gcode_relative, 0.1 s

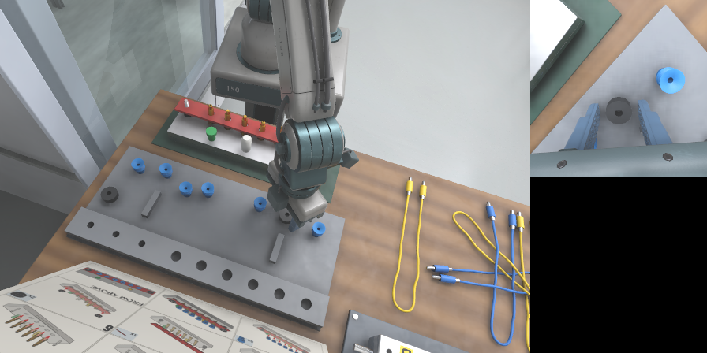R 530 123 18, 0 0 -100, 77 64 0, 44. Camera 812 80 588, -53 -2 -85, -18 98 9

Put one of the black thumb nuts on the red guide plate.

G91 G1 X0.1 Y0.1 Z-0.5
